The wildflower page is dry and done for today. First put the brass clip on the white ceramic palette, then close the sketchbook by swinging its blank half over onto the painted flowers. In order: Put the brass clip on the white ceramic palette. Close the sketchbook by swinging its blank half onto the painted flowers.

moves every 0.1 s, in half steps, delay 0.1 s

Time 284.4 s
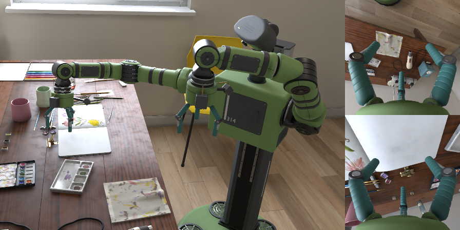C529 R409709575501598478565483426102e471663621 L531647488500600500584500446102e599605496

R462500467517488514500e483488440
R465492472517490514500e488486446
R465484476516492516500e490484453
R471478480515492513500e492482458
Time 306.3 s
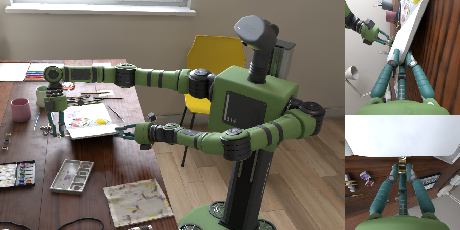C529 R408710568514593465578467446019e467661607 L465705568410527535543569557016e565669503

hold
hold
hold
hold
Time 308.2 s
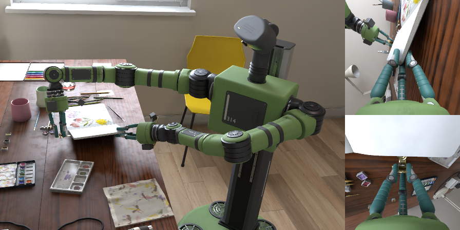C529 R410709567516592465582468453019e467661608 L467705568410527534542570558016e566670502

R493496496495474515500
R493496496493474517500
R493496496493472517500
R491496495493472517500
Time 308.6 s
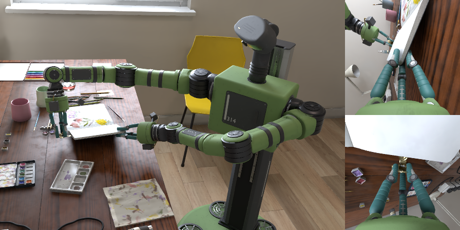C529 R411709566517593466588471463020e467661608 L467705568410527534542570558016e566670502

hold
R490498497
hold
hold
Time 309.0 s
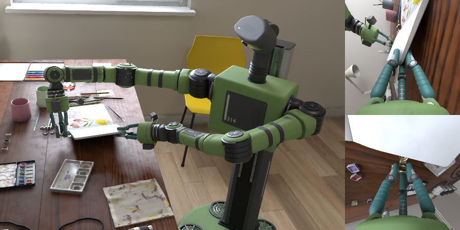C529 R411709565517593467592474472021e467661608 L467705568410527534542570558016e566670502

hold
R486500504497504503500
R484502505498516499500
R481504509501528496500
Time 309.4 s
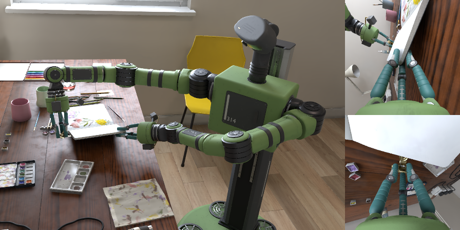C529 R411709565517593467593474473021e467661608 L467705568410527534542570558016e566670501

R479504512502536492500
R479506514503540490500
R478506516505540491500
R478508516505542491500
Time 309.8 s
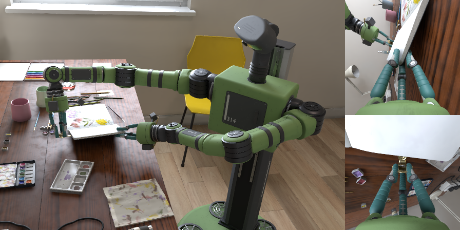C529 R410709566517592465585468457019e467662607 L467705568410527534543570557016e566670501

R478508516507542490500
R480508517507546490500
R480508517507546490500
R479508519507548490500
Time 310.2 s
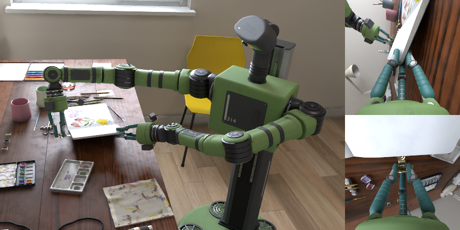C529 R409710568517592465572464441020e467662606 L466705567410526534542570558016e566670501

R479508519507550490500
R480508517507548490500
R482508517507546492500
R483506515506536495500
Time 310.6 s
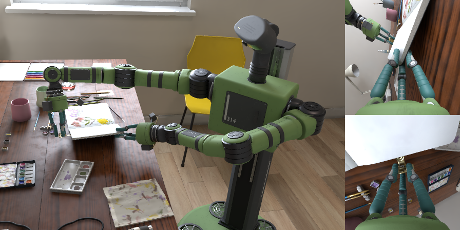C529 R409710569518592465555461426022e467662606 L466705567410526534542570558017e566670501

hold
R483504507504518501500
R484502505504514501500
hold
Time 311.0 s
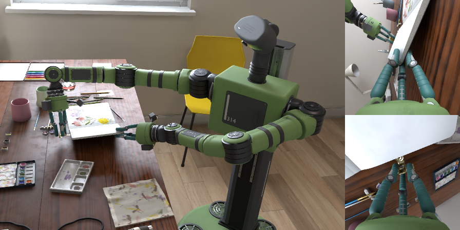C529 R409711571517592464546460420022e467662608 L466705567409526533542569559017e566670501

hold
R483504501
hold
hold
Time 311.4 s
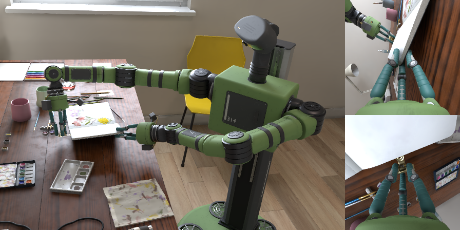C529 R409710571517592465545461420023e467662608 L466705567409526533542569559017e566670501

hold
hold
hold
R500500500500500500500 L500500500500500500500
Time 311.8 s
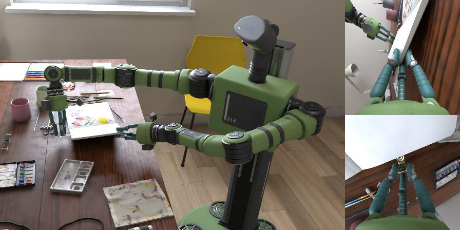C529 R408711571516592465545461419022e467662607 L466705567410526534542569559017e566670501

hold
hold
hold
hold
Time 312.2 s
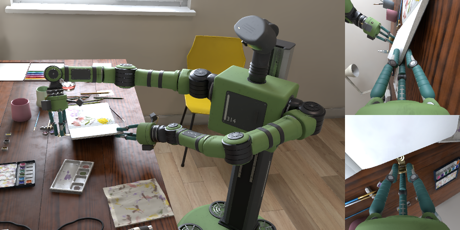C529 R408711571516592465546461420021e467662608 L467705568410526534542569559017e566671501

L507498498
L515498500
R502500501501508496500 L521496500
R499500504502514494500 L525496502
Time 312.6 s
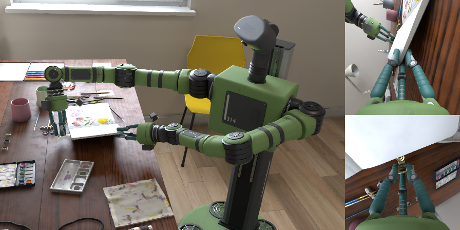C529 R409711571516592465546461420021e467662608 L467705567410526534542569559016e566670501

R495502509504522493500 L523496501
R493502510505528491500 L522498505
R489502513507534492500
R489502513505536491500
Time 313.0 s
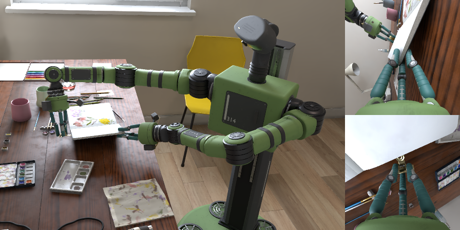C529 R410711571518592465540460417021e467662608 L468704567409526533541569559016e567670500

R489502513505538491500 L518500508
R489502513506540489500 L520500509
R489502513507540490500
R489502513506542489500
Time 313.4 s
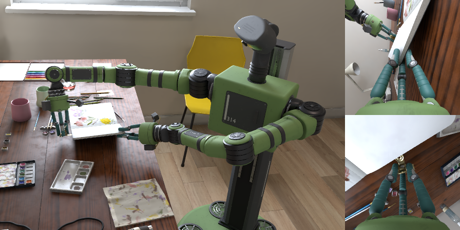C529 R410711573518592464525461412022e468663610 L469704567409526533541569559016e567670499

R489502513506542489500
R489502513506542487500 L520500510
R490502512506540489500
R489500509507538490500
